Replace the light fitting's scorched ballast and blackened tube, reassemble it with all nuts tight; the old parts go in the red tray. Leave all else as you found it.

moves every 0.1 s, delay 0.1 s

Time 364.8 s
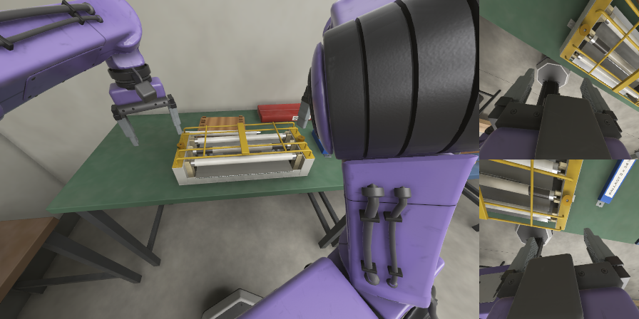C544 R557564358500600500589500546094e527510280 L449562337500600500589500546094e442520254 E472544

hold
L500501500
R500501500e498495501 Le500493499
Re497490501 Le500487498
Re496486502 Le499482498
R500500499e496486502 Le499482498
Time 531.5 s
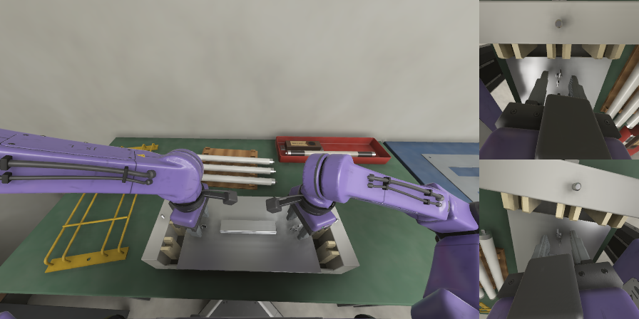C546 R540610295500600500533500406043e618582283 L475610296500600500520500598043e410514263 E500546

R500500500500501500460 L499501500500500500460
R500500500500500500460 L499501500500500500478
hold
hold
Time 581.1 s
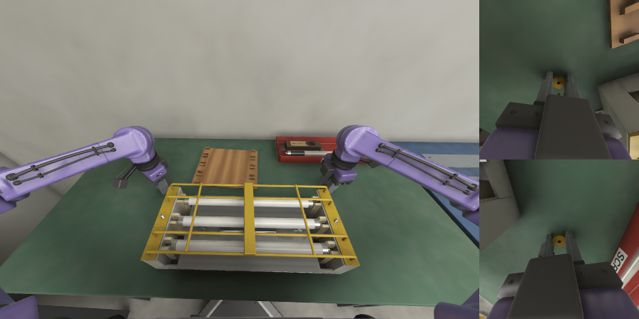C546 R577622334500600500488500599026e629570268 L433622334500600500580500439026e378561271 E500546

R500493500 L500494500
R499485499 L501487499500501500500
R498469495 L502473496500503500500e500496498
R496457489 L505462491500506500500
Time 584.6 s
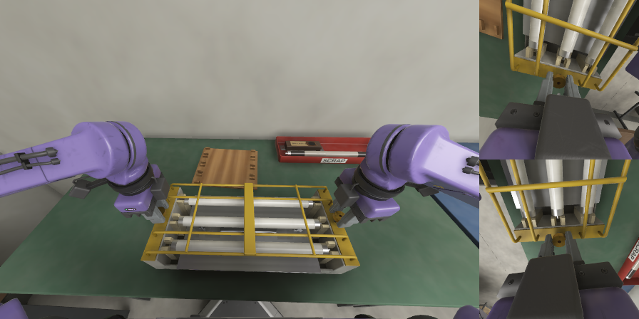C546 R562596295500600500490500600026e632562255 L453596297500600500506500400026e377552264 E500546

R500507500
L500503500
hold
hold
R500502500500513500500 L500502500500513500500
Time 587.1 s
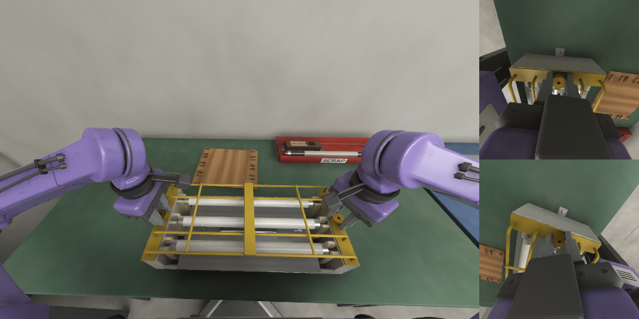C546 R562598295500600500550500414026e632558252 L453598297500600500529500596026e377571273 E500546

hold
hold
hold
hold
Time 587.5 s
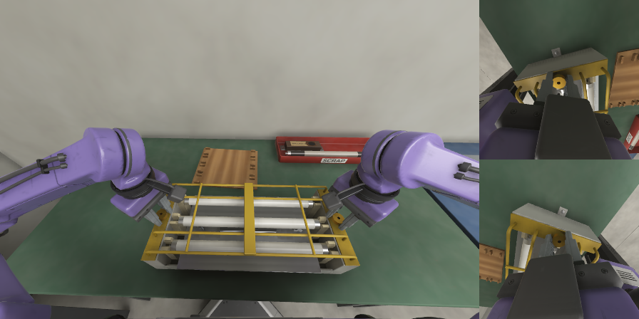C546 R562598295500600500551500414026e632558252 L453598297500600500546500589026e378572274 E500546

R500500500500500500514 L501500500500501500514
hold
hold
L500500500
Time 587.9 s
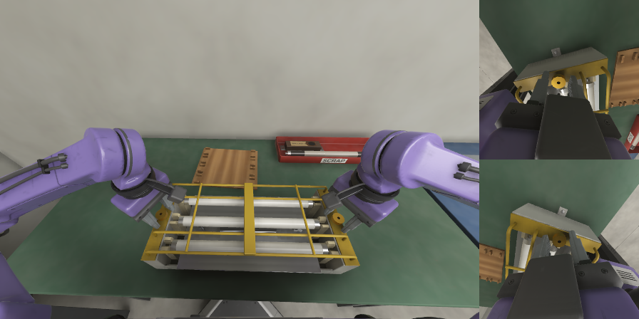C546 R562598295500600500550500414040e632558252 L453598297500600500547500588040e378572274 E500546

R500500500500493500500 L499500500500492500500
R500500500500479500500 L499500500500479500500
R500500500500462500500 L500500500500462500500
R500500499500447500500e501507502 L500500500500448500500e498490496
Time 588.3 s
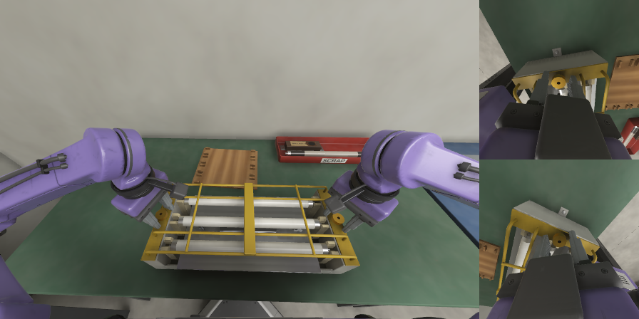C546 R562598295500600500562500422040e632558252 L453598297500600500534500594040e377571273 E500546

R500500499500438500500 L500500500500438500500
R500500500500434500500 L500500500500433500500
R500500500500432500500 L500499500501432500500
R500500500500432500500 L500499500501432500500e499489495
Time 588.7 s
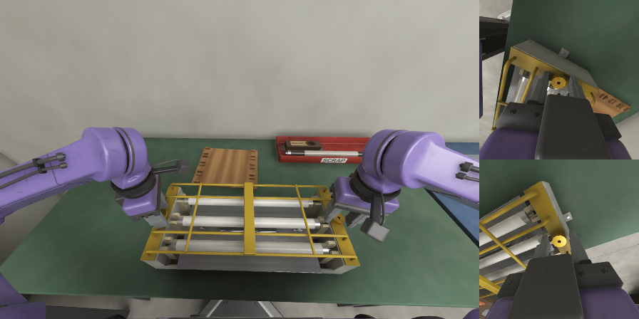C546 R562597295500600500599500483040e632560253 L453598297500600500462500592040e377567271 E500546

R500500500500431500500 L500500500501432500500
R500500500500431500500 L500500500500431500500
R500500500500431500500 L500500500500431500500
R500500500500432500500 L500499500500431500500
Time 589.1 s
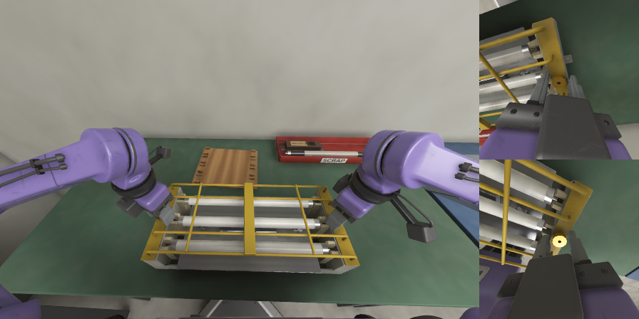C546 R562597295500600500572500570040e632561253 L453598297499600500403499524040e376561269 E500546

R500500500500432500500e500506504 L500500499501432500500e499491494
R500500500500432500500 L500500500501432500500
R500500500500432500500 L500500500500432500500
R500500500500431500500 L500500500500432499500
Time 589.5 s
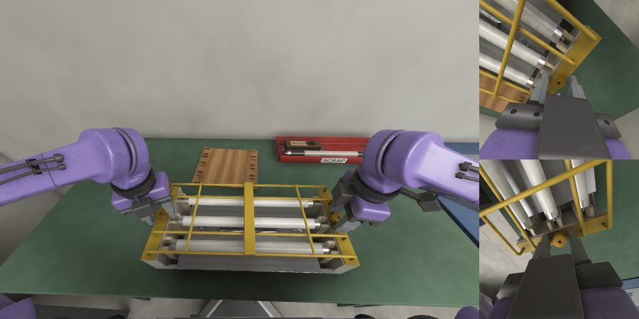C546 R562597295500600500498500600040e633563254 L453598297500600500416500445040e376558267 E500546

R500500500500431500500 L500500500500432500500e500490495
R500500500501431500500 L500500500501432500500
R500500500501432500500 L500499500500431500500
R500500500500432500500 L500499500500431500500e501490495
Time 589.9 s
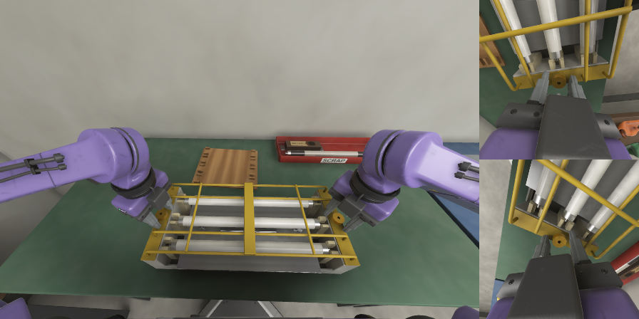C546 R562597295500600500432500573040e633564255 L453598297500600500473500404040e376555265 E500546

R500500500500432499500 L500500500500431500500
R500500500500431500500 L500500500500432500500
R500500500500431500500e500506503 L500500500501432500500e501491495
R500500500500432500500 L500500500501432500500
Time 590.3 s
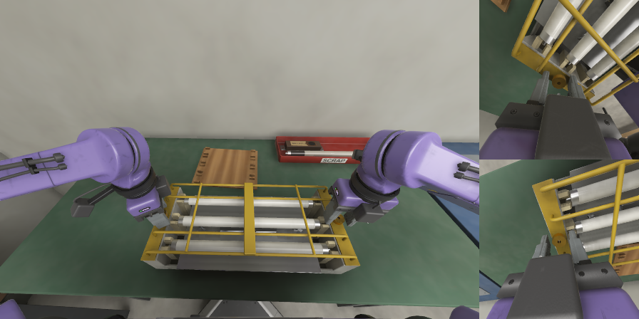C546 R562597295500600500400500500040e633564256 L453598297500600500553500415040e377551263 E500546

R500500500500432500500 L500500499500432500500
R500500500500432500500 L500500500500431499500
R500500500500431500500 L500499500500431499500e502488492
R500500499500431500500 L500499500501432500500
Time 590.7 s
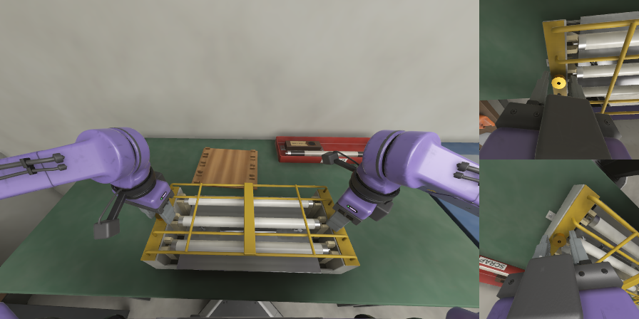C546 R562598295500600500432500427040e632566257 L453598297500600500598500482040e377547261 E500546

R500500500500431500500 L500500500500432500500e503488493
R500500500500432500500 L500500500500432500500
R500500500500441500500 L500500500500440500500
R500500500500456500500e499509505 L500500500501456500500e503491494
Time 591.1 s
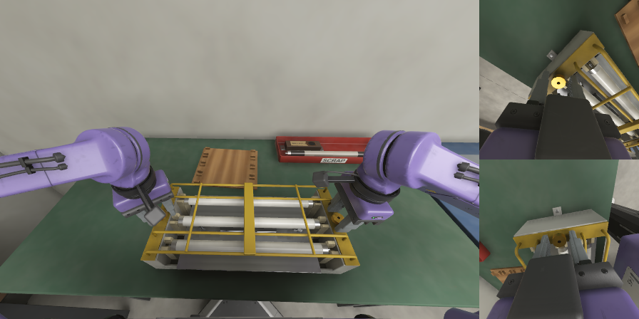C546 R562597295500600500508500400040e632567257 L453598297500600500580500559040e379543258 E500546

R500500500500470500500e499518510 L500500500501471500500
R500500500500478500500e498524514 L500500500500479500500
R500500500500483500500 L500500500500483500500
R500500500500490500500 L500500500500489500500
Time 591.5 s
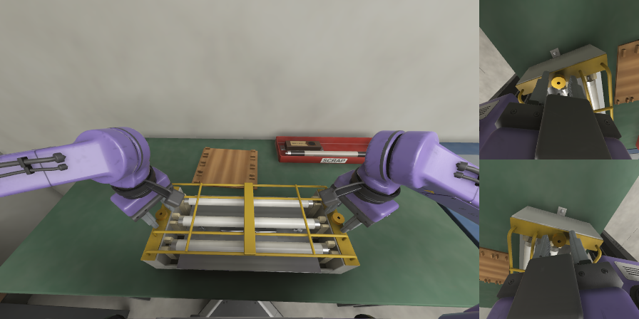C546 R562597295500600500545500411040e632572260 L453598297499600500553500585040e380540257 E500546

hold
R500500500500499500500
hold
hold
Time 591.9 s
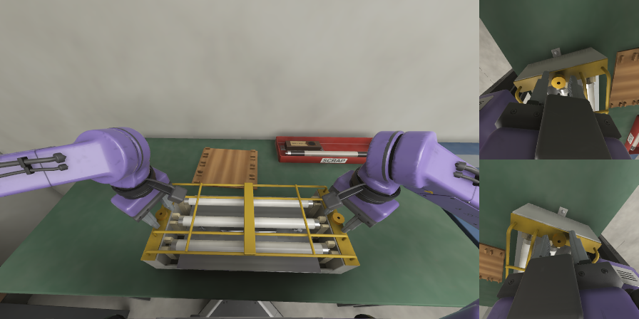C546 R562597295500600500550500414040e632575261 L453598297499600500547500589040e380539256 E500546

hold
R500500499500500500460 L500499500500500500460
L500499499
hold
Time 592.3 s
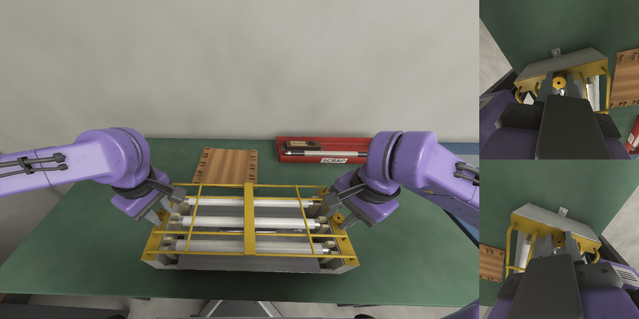C546 R562597295500600501550501414026e631575261 L453598297499600500547500588026e380539256 E500546

hold
R500500499500504500500 L500499500500504500500
R500500499500516500500 L500499500500516500500
R500500499500532500500 L500499500500532500500
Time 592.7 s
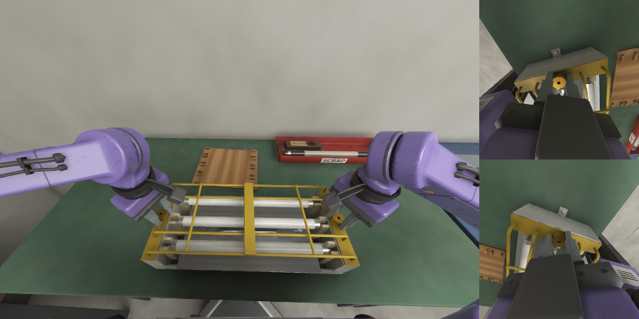C546 R562597295500600501548501412026e632575261 L453598297499600500549500587026e380539256 E500546

R500500499500549500500 L500499500500549500500e495513507
R500500499500560500500 L500499500500560500500
R500500499500566500500 L500499500499566500500
R500500499500568500500 L500499500499568500500e496515509
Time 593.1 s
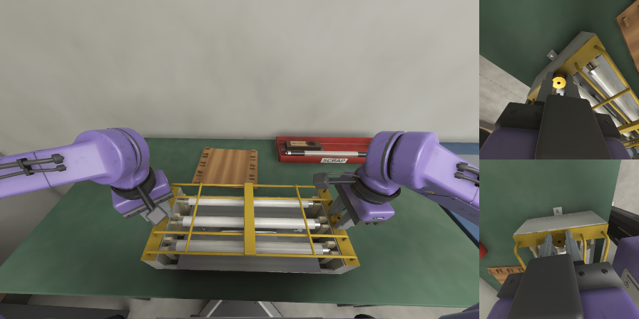C546 R562597295500600501492501400026e632573260 L453598297500600501589500546026e379542258 E500546

R500500499500569501500 L500499500499568500500
R500500499500569501500 L500499500500568500500
R500500499500569500500 L500499500500568500500e498513508
R500500499500569500500 L500499500500569501500
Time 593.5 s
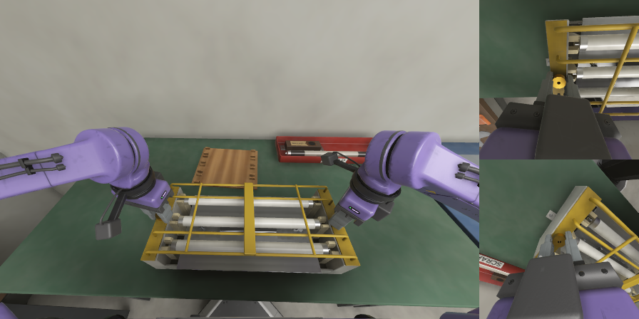C546 R562597295500600501415500447026e632570258 L453598297500600500590500456026e377548261 E500546

R500500499500569500500 L500499500500569501500
R500500499500568501500 L500499500500568500500
R500500499500568501500e500498498 L500499500500568500500e499512507
R500500499500568501500 L500499500500568500500
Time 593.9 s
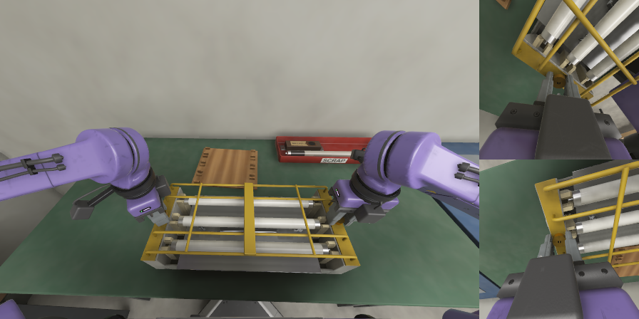C546 R562597295500600500401500516026e632568257 L453598297500600500539500408026e377551263 E500546

R500500499500569501500 L500499500500569500500
R500500499500569501500 L500499500500569500500
R500500499500569501500 L500499500500569500500e501511507
R500500499500568500500 L500499500500568500500
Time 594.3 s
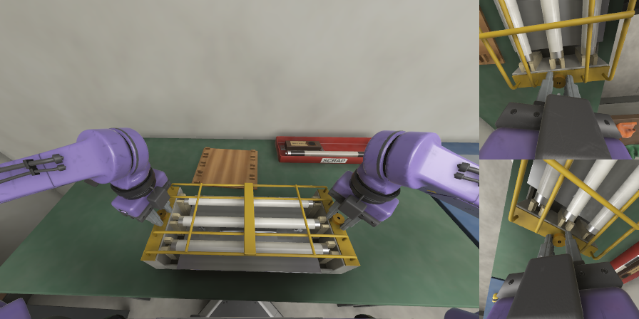C546 R562598295500600500445500584026e633567257 L453598297500600500458500409026e376555265 E500546

R500500499500568500500 L500499500500568500500
R500500499500569500500 L500499500500568501500
R500500499500569500500e500499498 L500499500500569501500e501510508
R500500499500569500500 L500499500500569501500
